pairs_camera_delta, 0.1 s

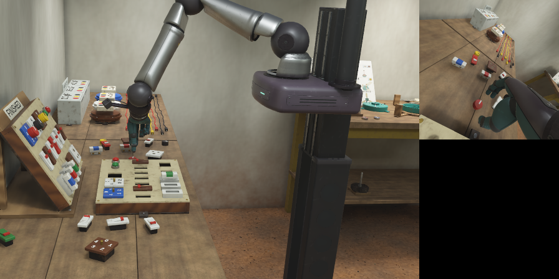R -264 19 1604, -7 95 31, -16 -32 93, 50, tips 15 14 125, 23 80 126, 6 80 125, -10 41 66, -21 39 59. Base. Camera 559, 6 -96 -28

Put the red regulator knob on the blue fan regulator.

position x=-7 y=+11 z=+17 rotation rx=-1.7 ry=-0.9 rz=-0.3 grip=+1 thumb thumb_x=+0 thumb_y=+0 thumb_z=+0 index index_x=+0 index_y=+0 index_z=+0 middle middle_x=+0 middle_y=+0 middle_z=+0 ring ring_x=+0 ring_y=+0 ring_z=-1 little little_x=+0 little_y=+0 little_z=+0 | base forward=+0 left=+0 turn_left=+0.0
